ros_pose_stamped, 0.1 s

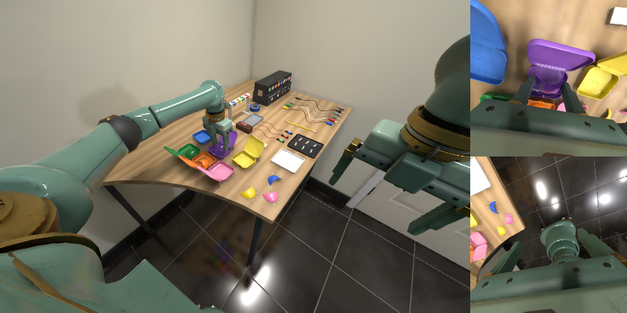R 428 -76 237, 0 0 -100, -28 -96 0, 110. L 597 360 39, -1 -8 -100, -13 -99 9, 53. Camera 188 42 479, 61 37 -70, 52 -86 0
right_pose: {position: {x: 0.4285, y: -0.0760, z: 0.2369}, orientation: {x: 0.990, y: -0.140, z: -0.002, w: 0.001}}
right_gripper: {position: 0.1100}
left_pose: {position: {x: 0.5966, y: 0.3600, z: 0.0388}, orientation: {x: 0.997, y: -0.064, z: -0.001, w: 0.043}}
left_gripper: {position: 0.0534}

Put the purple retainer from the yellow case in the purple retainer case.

left_pose: {position: {x: 0.5970, y: 0.3624, z: 0.0330}, orientation: {x: 0.997, y: -0.064, z: -0.001, w: 0.042}}
left_gripper: {position: 0.0508}
